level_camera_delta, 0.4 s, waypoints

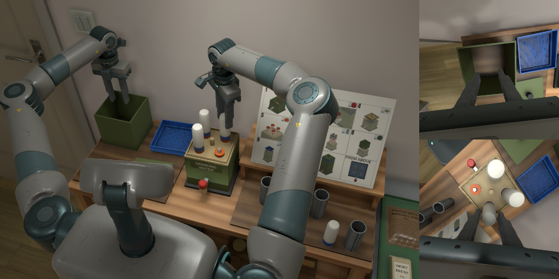R 12 922 971, 0 100 0, -45 1 89, 44. L -378 977 1161, 0 100 0, 96 0 -29, 46. Base. Camera 1175, -3 72 69, 100 4 0

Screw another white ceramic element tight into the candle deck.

R499499500500380501500 L500500500 B500500500
